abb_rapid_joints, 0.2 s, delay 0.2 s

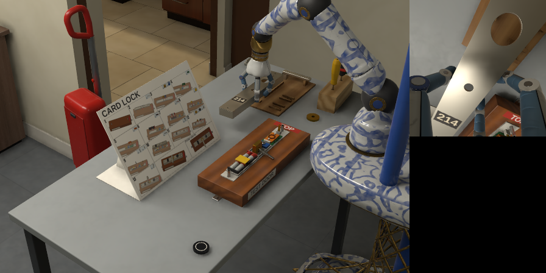R joints -15 39 -32 100 28 47 149, 541 -72 86, 4 1 -100, -100 -1 -4, 62, tips 0 -47 147, 27 22 145, -28 22 145. Torso joints 581. Base. Camera -428 1508 1151, 50 -66 -56, -79 -61 0
MoveAbsJ [-14.5,38.6,-31.7,99.9,27.8,47.4,149.3], vmax, fine, tool0;
g_MoveTo 62.4;
Set_thumb [0.0,-47.3,146.6];
Set_index [27.4,21.7,145.4];
Set_middle [-27.9,21.8,145.4];
Set_torso [580.9];
Set_base [0.0,0.0,0.0];

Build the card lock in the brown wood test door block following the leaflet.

MoveAbsJ [-10.7,50.9,-29.9,79.8,30.5,53.0,153.1], vmax, fine, tool0;
g_MoveTo 47.6;
Set_thumb [0.0,-32.4,144.4];
Set_index [23.6,13.0,142.9];
Set_middle [-23.6,14.0,143.0];
Set_base [0.0,-0.1,0.0];
